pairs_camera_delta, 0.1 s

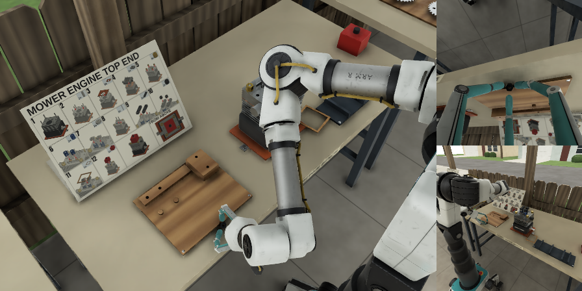R 18 214 1100, -25 6 97, -96 -18 -24, 25, tips 0 -19 200, 17 10 200, -16 9 200. Base. Camera 1024, 0 -62 -79

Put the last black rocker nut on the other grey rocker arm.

position x=-3 y=+0 z=+15 rotation rx=-0.1 ry=-0.3 rz=-0.1 grip=+1 thumb thumb_x=+0 thumb_y=+0 thumb_z=+0 index index_x=+0 index_y=+0 index_z=+0 middle middle_x=+0 middle_y=+0 middle_z=+0 | base forward=+0 left=+0 turn_left=+0.0
